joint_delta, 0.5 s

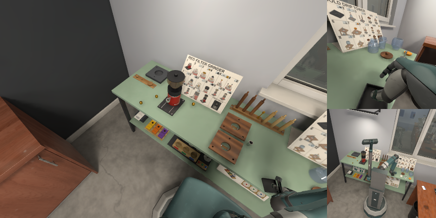R joints 36 56 135 -59 46, 432 -230 37, 50 16 -85, 32 -95 1, 28, tips 15 18 125, 15 77 126, 6 44 74. Torso joints 719. Base. Head 37 54. Camera -1 216 861, 47 35 -81, 60 -80 0

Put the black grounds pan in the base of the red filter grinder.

R487476512503338525t500483500i500517500m500500500 B500500500
